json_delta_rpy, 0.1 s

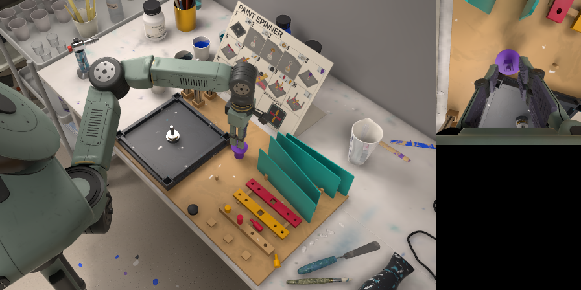R 729 -3 108, 0 0 -100, -91 -41 0, 32. Camera 146 -634 1195, 37 48 -80, 78 -62 -1

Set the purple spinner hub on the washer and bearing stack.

{"arm": {"position": {"x": -0.4, "y": 0.1, "z": -5.4}, "rotation": {"roll": 0.0, "pitch": 0.0, "yaw": 0.9}}}
